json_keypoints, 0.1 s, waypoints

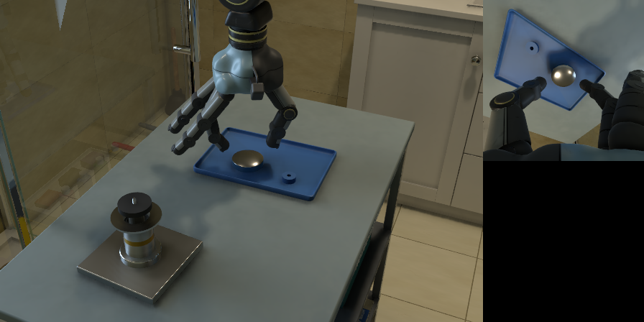R 751 -24 908, 0 0 -100, 79 61 0, 63, tips 0 -45 176, 30 119 162, 0 42 179, -30 124 157. Camera 289 726 1462, 44 -70 -57, -85 -53 0
{"arm": {"points": [750.8, -23.6, 1027.6, 717.7, -49.1, 907.6, 783.5, 1.9, 907.5], "thumb": [0.0, -44.8, 176.1], "index": [30.3, 118.7, 162.2], "middle": [0.0, 41.8, 178.5], "ring": [-30.3, 124.1, 157.3]}}

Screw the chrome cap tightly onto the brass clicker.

{"arm": {"points": [752.0, -23.4, 1009.8, 719.7, -50.0, 889.8, 783.7, 3.1, 889.7], "thumb": [0.0, -44.2, 176.0], "index": [30.3, 124.4, 156.5], "middle": [0.0, 41.3, 178.0], "ring": [-30.3, 125.0, 157.6]}}
